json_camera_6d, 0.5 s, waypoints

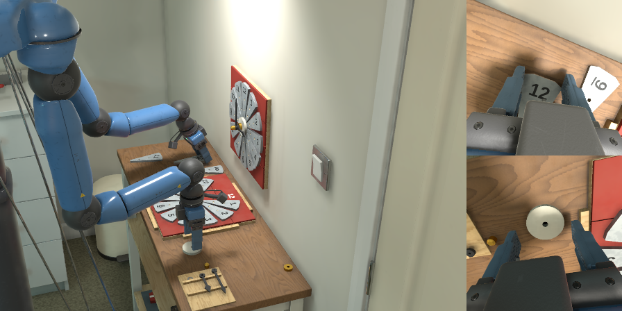R -118 241 1795, -1 88 47, -33 -45 83, 72. L -110 0 2276, 35 70 62, 52 41 -75, 53. Base. Camera 1106, 1 -88 -47
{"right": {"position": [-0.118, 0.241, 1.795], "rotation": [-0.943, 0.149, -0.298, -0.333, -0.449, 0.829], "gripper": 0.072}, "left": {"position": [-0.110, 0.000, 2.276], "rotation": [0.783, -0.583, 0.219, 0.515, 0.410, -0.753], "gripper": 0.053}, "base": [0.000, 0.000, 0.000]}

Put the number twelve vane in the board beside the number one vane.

{"right": {"position": [-0.118, 0.241, 1.794], "rotation": [-0.943, 0.150, -0.298, -0.334, -0.449, 0.829], "gripper": 0.072}, "left": {"position": [-0.039, 0.056, 2.130], "rotation": [0.783, -0.583, 0.218, 0.515, 0.411, -0.753], "gripper": 0.044}, "base": [0.000, 0.000, 0.000]}
